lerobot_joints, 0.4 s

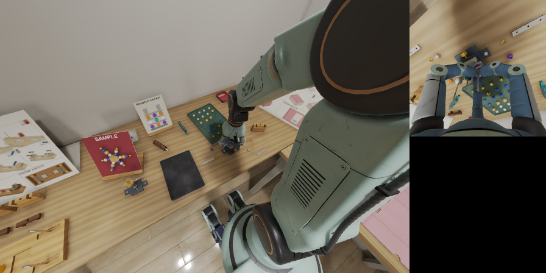R joints 16 0 133 5 36 -51, 291 -88 64, 0 0 -100, 86 52 0, 7, tips 0 -11 131, 11 6 131, -10 5 131. Torso joints 166. Base. Head -28 55. Camera 44 176 605, 51 -27 -82, -47 -88 0
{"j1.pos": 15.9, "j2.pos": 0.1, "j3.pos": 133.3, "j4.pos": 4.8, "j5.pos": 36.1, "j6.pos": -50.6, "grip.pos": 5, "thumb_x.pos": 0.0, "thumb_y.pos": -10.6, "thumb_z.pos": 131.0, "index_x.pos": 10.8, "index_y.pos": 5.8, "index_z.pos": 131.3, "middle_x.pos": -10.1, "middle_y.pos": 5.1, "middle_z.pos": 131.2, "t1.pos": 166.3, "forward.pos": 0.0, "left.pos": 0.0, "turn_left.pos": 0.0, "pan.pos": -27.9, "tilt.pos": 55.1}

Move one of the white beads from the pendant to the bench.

{"j1.pos": 16.1, "j2.pos": -2.7, "j3.pos": 132.2, "j4.pos": 4.4, "j5.pos": 40.0, "j6.pos": -50.3, "grip.pos": 0, "thumb_x.pos": 0.0, "thumb_y.pos": -0.7, "thumb_z.pos": 124.0, "index_x.pos": -5.3, "index_y.pos": -2.6, "index_z.pos": 118.5, "middle_x.pos": 5.4, "middle_y.pos": -2.9, "middle_z.pos": 118.6, "t1.pos": 166.3, "forward.pos": 0.0, "left.pos": 0.0, "turn_left.pos": 0.0, "pan.pos": -27.9, "tilt.pos": 55.1}
